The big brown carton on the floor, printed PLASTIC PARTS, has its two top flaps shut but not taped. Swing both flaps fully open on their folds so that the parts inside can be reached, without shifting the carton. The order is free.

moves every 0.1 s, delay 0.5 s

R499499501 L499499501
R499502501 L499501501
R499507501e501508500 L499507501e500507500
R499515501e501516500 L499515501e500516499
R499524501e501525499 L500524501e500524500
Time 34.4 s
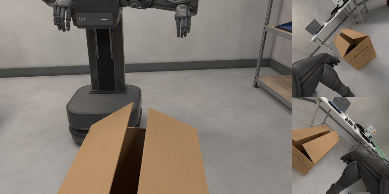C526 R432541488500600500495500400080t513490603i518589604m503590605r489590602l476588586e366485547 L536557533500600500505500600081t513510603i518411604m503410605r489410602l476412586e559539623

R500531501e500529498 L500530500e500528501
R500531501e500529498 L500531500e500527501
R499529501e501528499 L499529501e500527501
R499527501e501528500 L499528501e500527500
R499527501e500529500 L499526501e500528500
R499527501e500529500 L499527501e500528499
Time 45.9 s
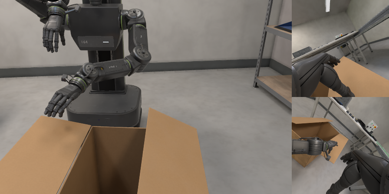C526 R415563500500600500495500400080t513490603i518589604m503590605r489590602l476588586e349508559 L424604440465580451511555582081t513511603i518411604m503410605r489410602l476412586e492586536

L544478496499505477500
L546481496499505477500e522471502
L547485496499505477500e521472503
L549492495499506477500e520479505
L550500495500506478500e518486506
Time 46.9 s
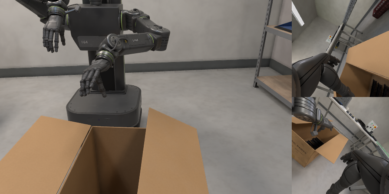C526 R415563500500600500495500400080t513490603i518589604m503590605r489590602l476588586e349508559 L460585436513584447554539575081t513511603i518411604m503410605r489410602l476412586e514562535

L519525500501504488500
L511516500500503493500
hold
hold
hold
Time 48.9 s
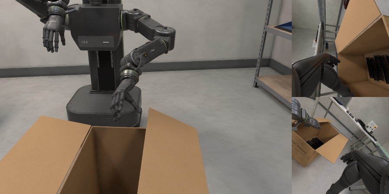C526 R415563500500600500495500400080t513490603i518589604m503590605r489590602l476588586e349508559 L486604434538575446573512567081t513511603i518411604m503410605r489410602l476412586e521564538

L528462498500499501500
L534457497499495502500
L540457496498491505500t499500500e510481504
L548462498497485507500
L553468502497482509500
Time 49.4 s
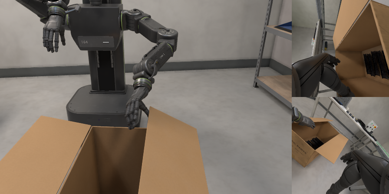C526 R415563500500600500495500400080t513490603i518589604m503590605r489590602l476588586e349508559 L498610433538575446573512568081t513510603i518411604m503410605r489410602l476412586e524566540

L559477509496481509500
L562485515496482509500
L564494520496483508500t498501499
L565501523496484508500t498502499
L563509527496484507500
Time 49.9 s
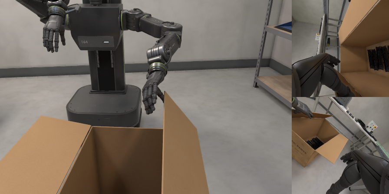C526 R415563500500600500495500400080t513490603i518589604m503590605r489590602l476588586e349508559 L512595432539576448566516573081t513510603i518411604m503410605r489410602l476412586e529559543

L561515529495484508500e526507529
L556523532494483508500t500501500e525510530
L551530532494482508500t501500500
L547537529494481508500
L543541522493481508500
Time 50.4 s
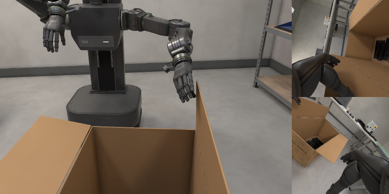C526 R415563500500600500495500400080t513490603i518589604m503590605r489590602l476588586e349508559 L537589437542579454543527586081t513509603i518411604m503410605r489410602l476412586e539559551

L538544513493482508500
L533545506493485507500
L525542502496490505500
L519538500498494502500
L513531500
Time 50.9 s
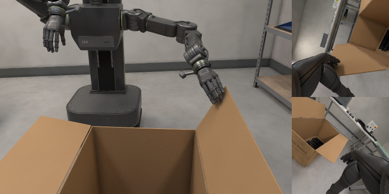C526 R415563500500600500495500400080t513490603i518589604m503590605r489590602l476588586e349508559 L560599449543580459518537591081t513511603i518411604m503410605r490409602l476412586e549563563

L509524500
L505515501
hold
hold
hold
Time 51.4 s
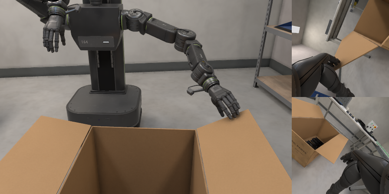C526 R415563500500600500495500400080t513490603i518589604m503590605r489590602l476588586e349508559 L573617452544581461498545589081t513511603i518411604m503410605r490410602l476412586e547573563

hold
L499492501
L500484502
L500472505
L500462510
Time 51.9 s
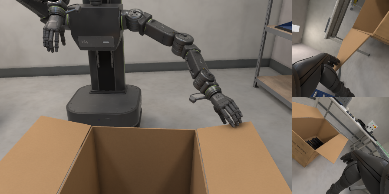C526 R415563500500600500495500400080t513490603i518589604m503590605r489590602l476588586e349508559 L575623452544581461497545589081t513511603i518411604m503410605r490410602l476412586e544577561

L501456519
L502453528
L502457534
L502462535
L501470530
L501478523
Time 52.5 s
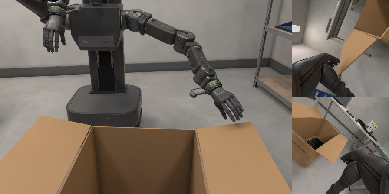C526 R415563500500600500495500400080t513490603i518589604m503590605r489590602l476588586e349508559 L576617453544581461497545589081t513511603i518411604m503410605r490410602l476412586e547573564

L500486514
hold
hold
hold
hold
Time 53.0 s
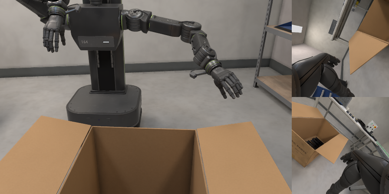C526 R415563500500600500495500400080t513490603i518589604m503590605r489590602l476588586e349508559 L577599466545581461497545589081t513511603i518411604m503410605r490410602l476412586e557563579

hold
hold
hold
hold
hold
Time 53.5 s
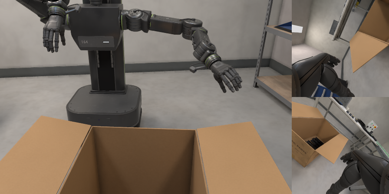C526 R415563500500600500495500400080t513490603i518589604m503590605r489590602l476588586e349508559 L577597469544581461497545589081t513511603i518411604m503410605r490410602l476412586e558562581

hold
hold
hold
hold
hold
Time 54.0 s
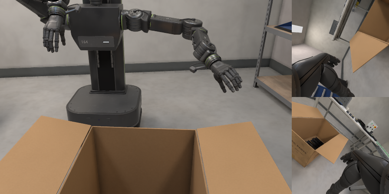C526 R415563500500600500495500400080t513490603i518589604m503590605r489590602l476588586e349508559 L577597469544581461497545589081t513511603i518411604m503410605r490410602l476412586e558562581

done
